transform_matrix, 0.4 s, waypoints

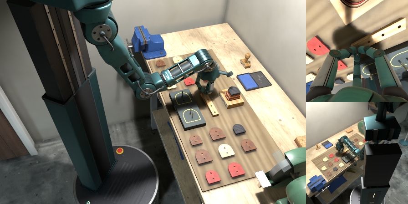R 386 331 904, 0 0 -100, -33 -94 1, 6, tips 0 -11 152, 10 6 152, -10 6 152. Base. Camera 550 -613 1870, -28 60 -75, 91 41 -1
matrix: 0.942 -0.335 -0.003 0.386 -0.335 -0.942 -0.005 0.331 -0.001 0.006 -1.000 0.904; gripper: 0.006; thumb: 0.000 -0.011 0.152; index: 0.010 0.006 0.152; middle: -0.010 0.006 0.152
base: 0.000 0.000 0.000

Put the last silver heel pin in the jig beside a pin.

matrix: 0.942 -0.335 -0.002 0.386 -0.335 -0.942 -0.004 0.330 0.000 0.004 -1.000 0.905; gripper: 0.000; thumb: 0.000 -0.003 0.148; index: 0.000 0.000 0.146; middle: 0.001 0.000 0.146
